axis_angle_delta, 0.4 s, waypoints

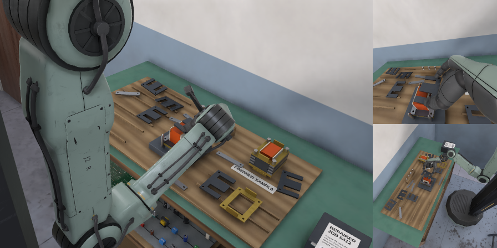R 544 81 140, 16 67 -73, 97 -25 -2, 47, tips 20 12 149, 19 100 150, 8 54 76, -13 52 67. Base. Camera -172 -339 744, 68 44 -59, 59 -80 9

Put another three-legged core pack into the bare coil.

position: -1.0 -5.3 -3.2; rotation: 0.11 -0.11 0.99 10.0; gripper: 3.1; thumb: 0.1 2.9 -0.4; index: 0.3 -2.9 -0.4; middle: 0.0 -0.1 0.1; ring: 0.0 0.0 0.0
